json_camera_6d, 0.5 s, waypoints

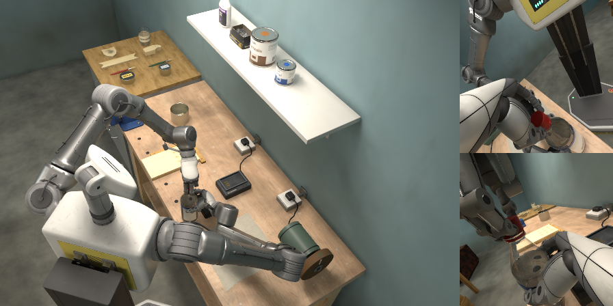R -179 223 1725, -84 31 45, 8 -74 67, 59, tips 13 14 134, 26 89 135, 7 91 135, -11 90 131. L -174 147 1640, -2 67 74, -23 -73 65, 25, tips 15 -29 134, 28 -69 136, 8 -70 135, -11 -47 60. Camera 1566, 3 -67 -74
{"right": {"position": [-0.179, 0.223, 1.725], "rotation": [-0.541, -0.595, -0.595, 0.081, -0.741, 0.667], "gripper": 0.059, "thumb": [0.013, 0.014, 0.134], "index": [0.026, 0.089, 0.135], "middle": [0.007, 0.091, 0.135], "ring": [-0.011, 0.090, 0.131]}, "left": {"position": [-0.174, 0.147, 1.640], "rotation": [-0.974, 0.155, -0.166, -0.226, -0.726, 0.650], "gripper": 0.025, "thumb": [0.015, -0.029, 0.134], "index": [0.028, -0.069, 0.136], "middle": [0.008, -0.070, 0.135], "ring": [-0.011, -0.047, 0.060]}}

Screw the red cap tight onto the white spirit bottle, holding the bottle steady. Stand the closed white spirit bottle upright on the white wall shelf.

{"right": {"position": [-0.178, 0.224, 1.725], "rotation": [-0.540, -0.596, -0.594, 0.080, -0.739, 0.669], "gripper": 0.045, "thumb": [0.014, 0.046, 0.127], "index": [0.024, 0.074, 0.133], "middle": [0.006, 0.081, 0.133], "ring": [-0.010, 0.085, 0.131]}, "left": {"position": [-0.175, 0.147, 1.642], "rotation": [-0.702, -0.545, 0.460, 0.712, -0.505, 0.488], "gripper": 0.010, "thumb": [0.020, -0.071, 0.115], "index": [0.022, -0.047, 0.127], "middle": [0.006, -0.050, 0.126], "ring": [-0.011, -0.047, 0.060]}}
